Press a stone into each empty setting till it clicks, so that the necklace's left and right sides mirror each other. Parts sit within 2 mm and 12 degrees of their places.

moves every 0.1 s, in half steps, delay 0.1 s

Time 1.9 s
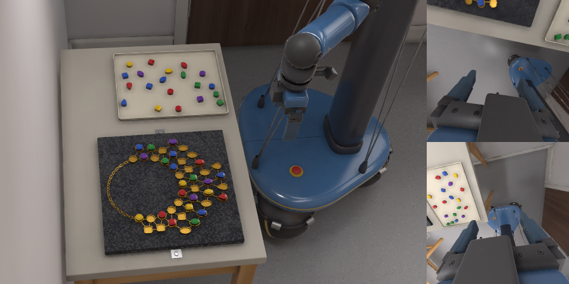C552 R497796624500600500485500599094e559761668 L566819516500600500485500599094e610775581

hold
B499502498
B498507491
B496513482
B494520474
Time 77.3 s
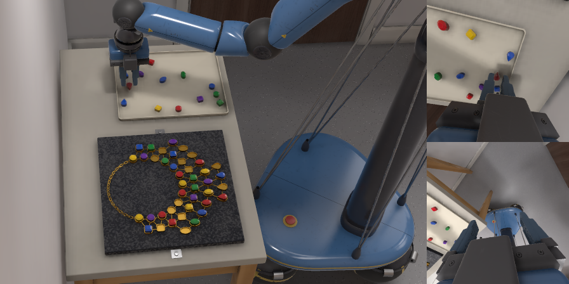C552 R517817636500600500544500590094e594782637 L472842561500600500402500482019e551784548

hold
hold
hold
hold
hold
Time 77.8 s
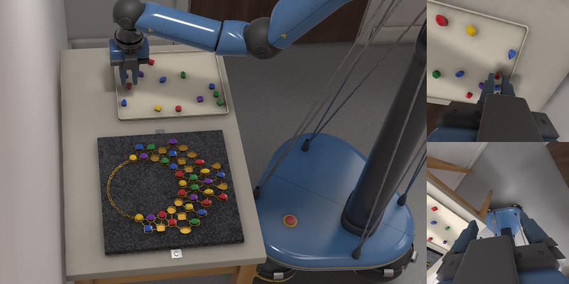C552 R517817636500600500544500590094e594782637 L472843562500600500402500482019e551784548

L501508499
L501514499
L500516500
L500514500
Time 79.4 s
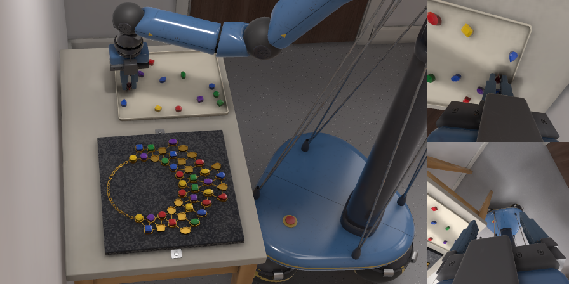C552 R517817636500600500544500590094e594782637 L472847562500600500402500482013e551784548

L503472497500502500500
L511464488500508500500
L520464478500516500500
L533468468500526500500
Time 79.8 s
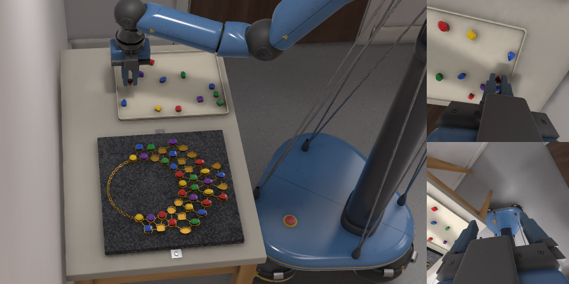C552 R517817636500600500544500590094e594782637 L474840559499600500401499489013e554786547

L541476456500532497500
L548486449500536497500
L549492447500538500500
L549496447500540500500
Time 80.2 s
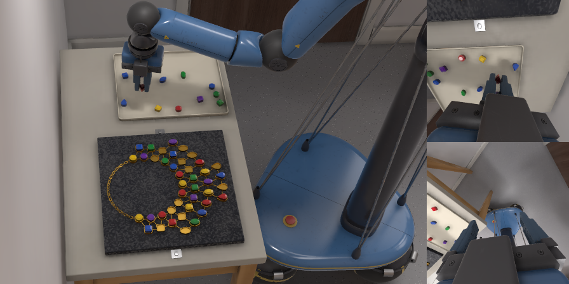C552 R517817636500600500544500590094e594782637 L484836548500600501401499515013e563790543

L549500447499540499500
L548500449499538499500
L549500447500538500500
L549500447500540500500
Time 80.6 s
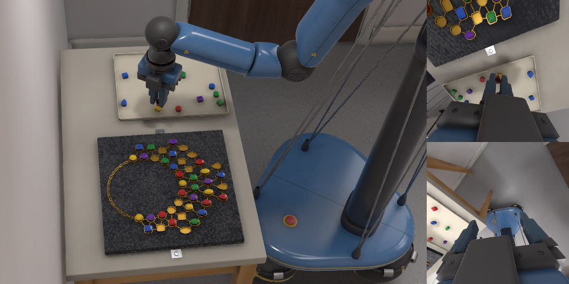C552 R517817636500600500544500590094e594782637 L495836537500600501410499544013e573794539

L548500449499540499500
L546500447499540499500
L548500446500540500500
L549500447500538500500
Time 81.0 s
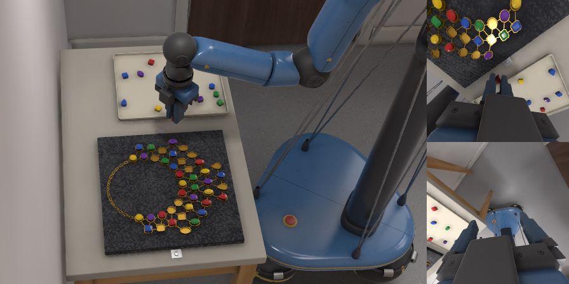C552 R517817636500600500544500590094e594782637 L505836525500600501428499569013e582796538

L549500447499538499500
L548500449497540500500
L548500449500540500500
L549502447500540500500
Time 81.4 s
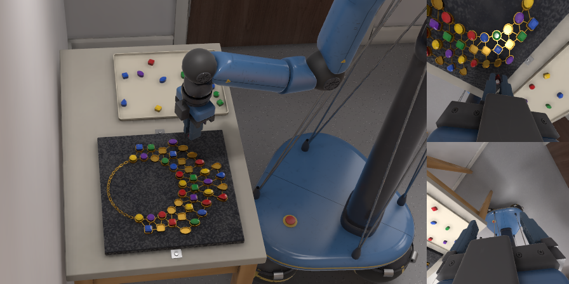C552 R517817636500600500544500590094e594782637 L516836513500600501452499587013e590797538

L549504447499538499500
L545506452499536499500
L539508458499534499500
L531508466499526499500
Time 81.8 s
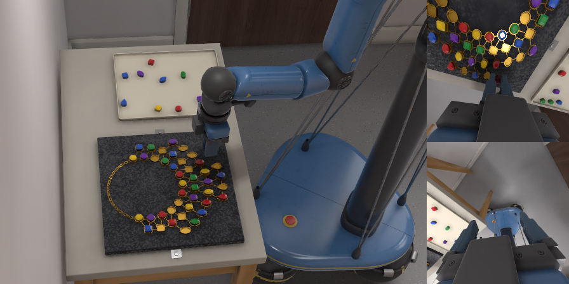C552 R517817636500600500544500590094e594782637 L526837502500600500478500597013e594797539

L520504478499516501500
L510502490499508501500
L503504497
hold
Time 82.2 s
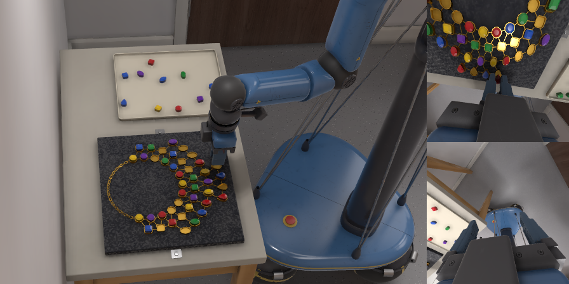C552 R517817636500600500544500590094e594782637 L529838499500600500485500599013e596797540

hold
hold
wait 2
L501508501
L501518501
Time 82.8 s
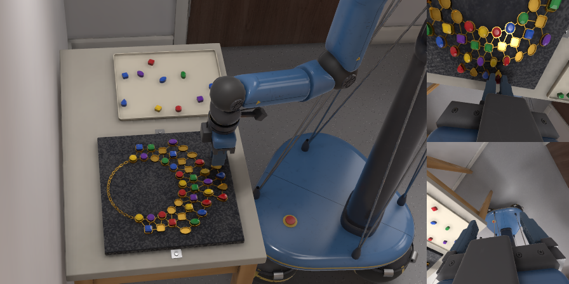C552 R517817636500600500544500590094e594782637 L529839499500600500485500599013e596797540

L501520501
L500516500
L500516500
L500516500
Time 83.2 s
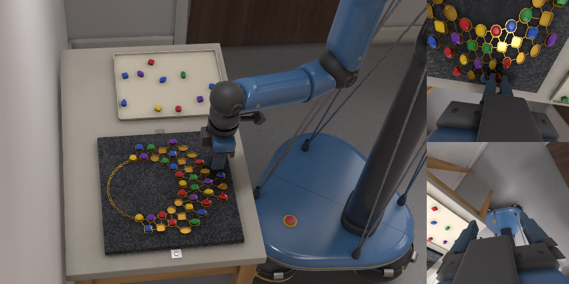C552 R517817636500600500544500590094e594782637 L529843500500600500485500599013e597797540

L500520500
L500526500
L500526500
L501524501
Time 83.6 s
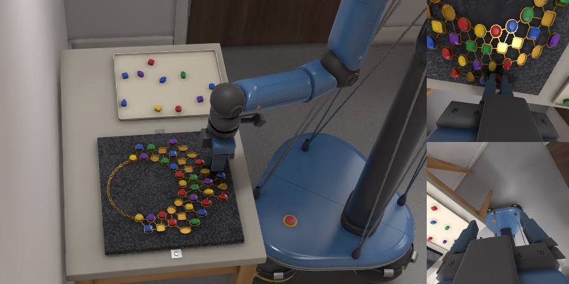C552 R518817636500600500544500590094e594782637 L529844500499600499485501599013e597797540

hold
hold
L500510500
L500500500501500499510
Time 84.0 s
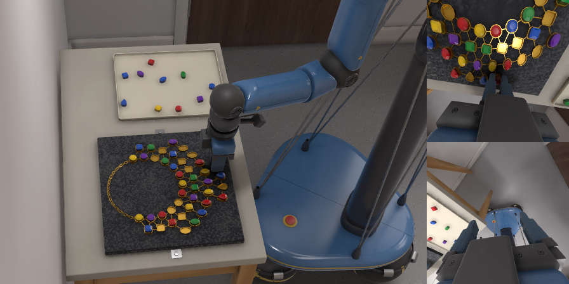C552 R518817636500600500544500590094e594782637 L529844500499600500485500599013e596797540

L500498500501500499505
hold
hold
hold
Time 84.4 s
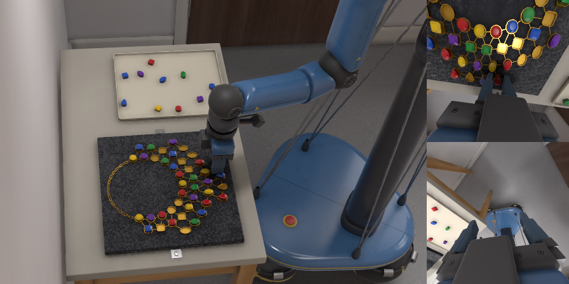C552 R517817636500600500544500590094e594782637 L529844500500600500485500599018e596797540

hold
L499498499
L499488499
L500480503
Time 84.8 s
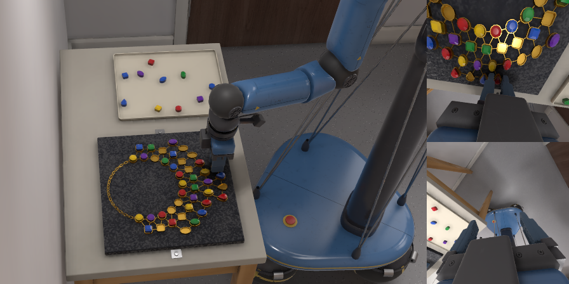C552 R517817636500600500544500590094e594782637 L528843499500600500485500599018e596797540

L501478517500506500500
L499480537500512500503
L498484561500516500500
L496488578500522500500
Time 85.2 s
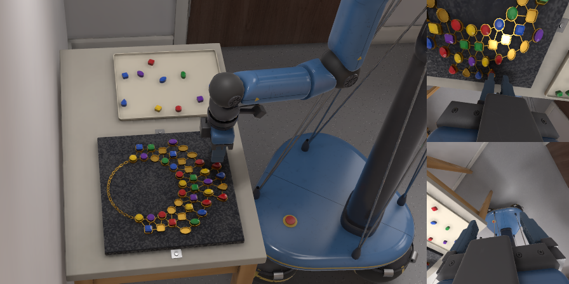C552 R517817636500600500544500590094e594782637 L528839507500600500493500600021e599797541

L495492588500524500500
L495496591500526500500
L495500591501526499500
L493500592503526500500
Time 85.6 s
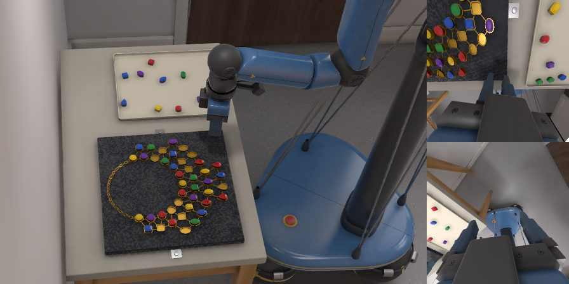C552 R517817636500600500544500590094e594782637 L527838527500600499512501599021e603797542

L493500592501526501500
L493500592501526501500
L495504594503528500500
L495510591501526499500
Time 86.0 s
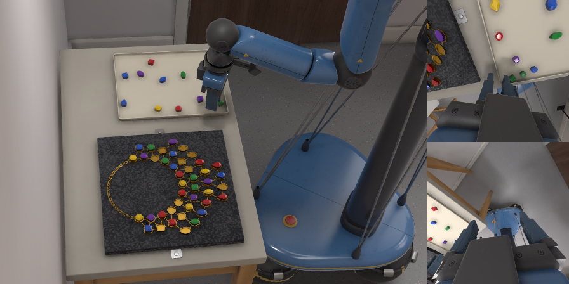C552 R517817636500600500544500590094e594782637 L526838547500600500532500595021e604797540

L495514588500524500500
L494516579501522501500
L495514558503518500500
L497510538503512500500
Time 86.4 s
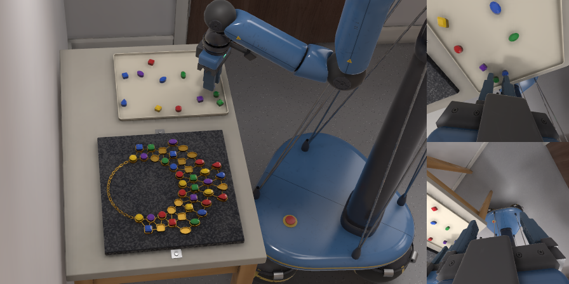C552 R517817636500600500544500590094e594782637 L525841564500600499547501588021e600797539

L498506520
L500504506
L500502500500500500500
hold
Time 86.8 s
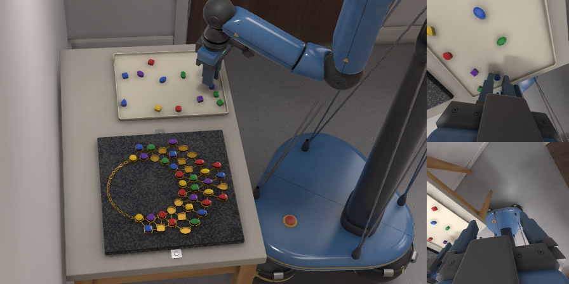C552 R517817636500600500544500590094e594782637 L525842566500600500549500587021e599797539

hold
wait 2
L500508500
L500516500500502500500
L501518499
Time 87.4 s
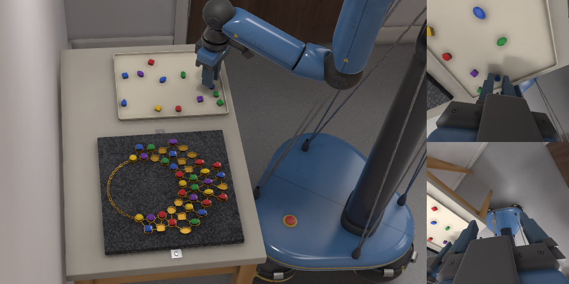C552 R517817636500600500544500590094e594782637 L525844567500600500550500587021e599797539

L501514499
L500508500
L500504500
L500502500
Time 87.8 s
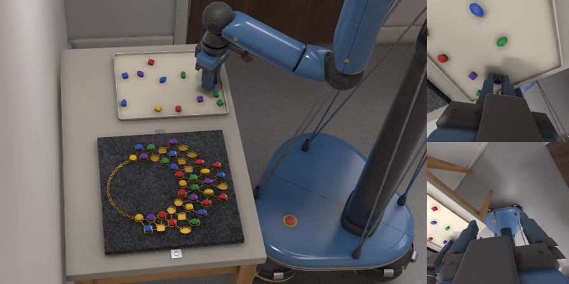C552 R517817636500600500544500590094e594782637 L525846566500600500550500587021e599797539

hold
L500500500500500500479
hold
hold
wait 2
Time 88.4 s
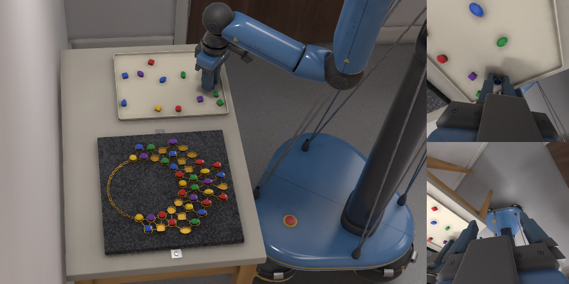C552 R517817636500600500544500590094e594782637 L525847566500600500550500587016e599797539

hold
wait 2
L501486501
L500472497500498500500
L496464480500494500500
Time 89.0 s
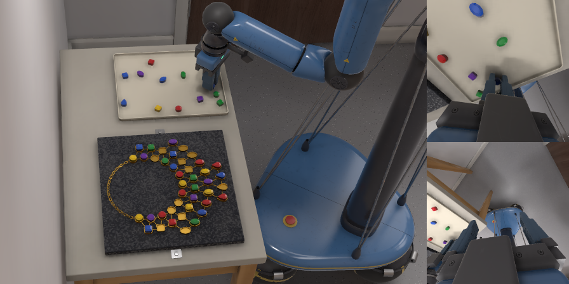C552 R517817636500600500544500590094e594782637 L525845566500600500550500587015e599797539

L491464459500488500500
L488468434500482500500
L484474414500476500500
L482484404499474499500
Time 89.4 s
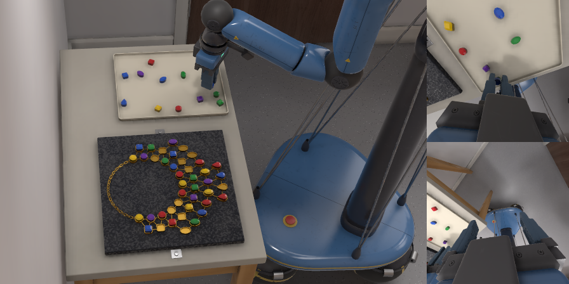C552 R517817636500600500544500590094e594782637 L523838558500600500542500591015e599797540

L479492402497472500500
L481498400497472500500
L481500400500472500500
L481502400500472500500
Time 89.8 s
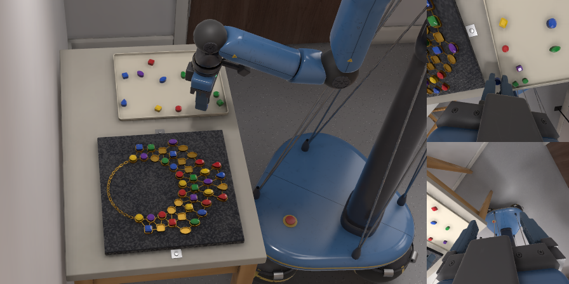C552 R517817636500600500544500590094e594782637 L518836534500600501520499598015e594797540

L479500399497470500500
L479500399497470500500
L479500399497472500500
L481500397499472499500
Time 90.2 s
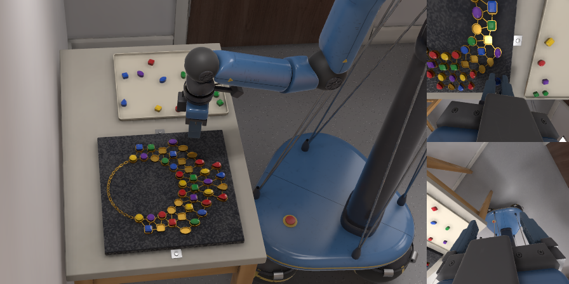C552 R517817636500600500544500590094e594782637 L514836512500600501498499600015e586796536

L481500397500472500500
L481502400499472501500
L479504402497472500500
L481506406499474499500
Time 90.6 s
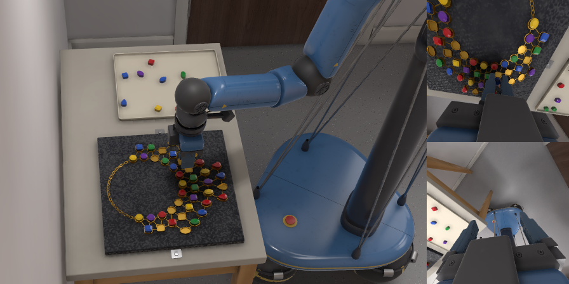C552 R517817636500600500544500590094e594782637 L509836489500600500477500597015e575793527

L483506416500476500500
L488506437499482501500
L491504459499488501500
L496502480
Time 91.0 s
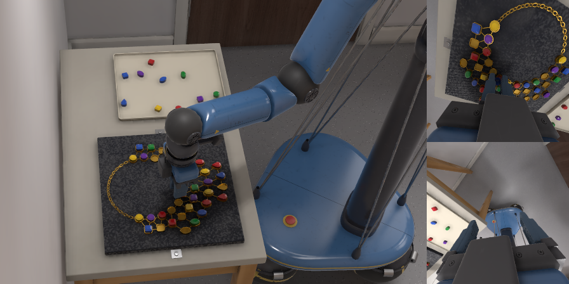C552 R517817635500600500544500590094e594782637 L506838473500600500462500592015e569790520

L500502494
hold
L500502503
hold
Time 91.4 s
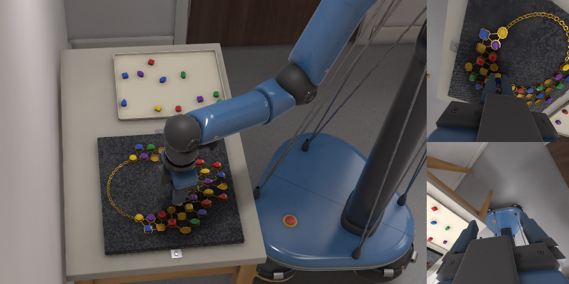C552 R517817636500600500544500590094e594782637 L506838471500600500460500592015e569790519

hold
hold
L500510500
L501520501
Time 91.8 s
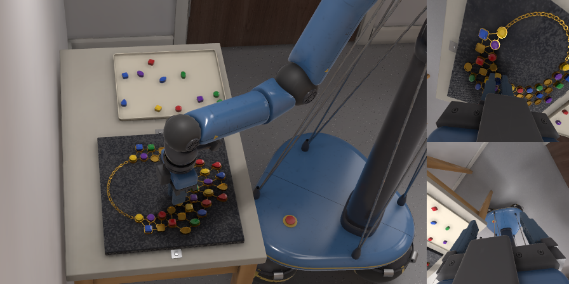C552 R517817636500600500544500590094e594782637 L505839472500600500460500592015e569790519

L501520501
L500518500
L500516500
L500516500
